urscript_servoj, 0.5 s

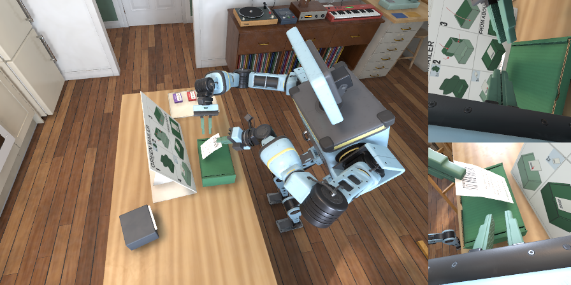R joints 108 35 -57 84 -74 74 -38, 606 -98 141, 9 76 -65, 99 -12 0, 20. L joints 146 28 -103 118 -130 53 6, 563 -9 175, 72 -45 -52, -58 1 -81, 0. Torso joints 341. Base. Camera 708 574 933, -12 -60 -79, -98 18 1
servoj([1.8846, 0.6191, -0.9919, 1.4686, -1.2861, 1.2943, -0.6691]) # right
rq_move(210) # right
servoj([2.5418, 0.4969, -1.8011, 2.0551, -2.2710, 0.9321, 0.1114]) # left
rq_move(254) # left
set_torso([0.341])
set_base([0.000, 0.000, 0.0000])

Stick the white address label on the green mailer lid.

servoj([2.5163, 0.4803, -1.8019, 2.0523, -2.3028, 0.9341, 0.1274]) # left
set_base([0.000, 0.000, -0.0001])
